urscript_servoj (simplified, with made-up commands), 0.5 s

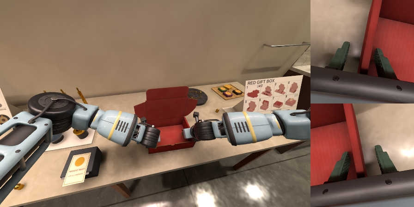R joints 111 40 -123 112 40 -55 85, 515 -197 22, 50 3 -86, 16 -99 6, 50. L joints 107 12 -118 103 51 -76 112, 479 47 21, 47 12 -88, 14 -99 -6, 50. Torso joints 447. Base. Head 0 42. Camera 169 1 568, 75 0 -67, 0 -100 0
right: servoj([1.9360, 0.7018, -2.1476, 1.9463, 0.6973, -0.9626, 1.4888])
right: rq_move(138)
left: servoj([1.8739, 0.2065, -2.0522, 1.7955, 0.8855, -1.3219, 1.9555])
left: rq_move(138)
set_torso([0.447])
set_base([0.000, 0.000, 0.0000])
set_head([-0.0001, 0.7332])

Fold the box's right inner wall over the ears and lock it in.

right: servoj([1.9120, 0.6533, -2.1737, 1.9140, 0.6096, -1.0613, 1.5077])
left: servoj([1.8785, 0.1225, -2.1195, 1.7361, 0.9008, -1.4091, 1.9424])
set_torso([0.444])
set_base([0.000, 0.000, -0.0004])
